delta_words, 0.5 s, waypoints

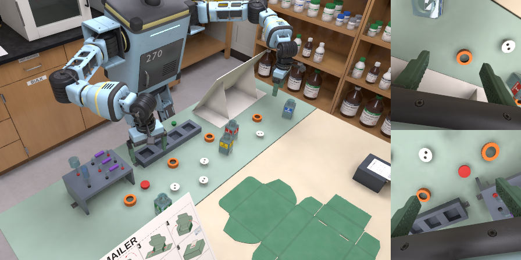R -154 830 833, 1 100 0, -86 1 -51, 110. L 408 860 1301, -1 100 0, -53 0 -85, 74. Base. Camera 1044, 1 65 76, 100 -2 0

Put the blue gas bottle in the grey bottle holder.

R up 1 L right 86 down 64 away 25 ccw 4
